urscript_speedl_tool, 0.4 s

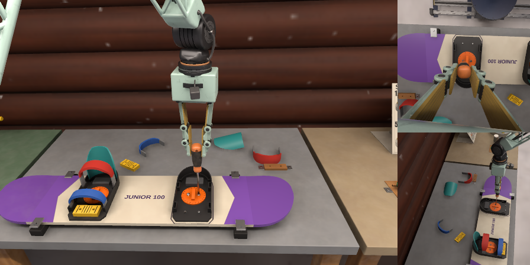R -21 476 715, -2 100 -5, -99 -1 15, 32. Camera 717, -2 51 86, 100 3 0

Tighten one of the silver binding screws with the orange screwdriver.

speedl(in_tool([0.003, 0.004, -0.018, 0.04, 0.01, -0.72]), a=5)
rq_move(230)
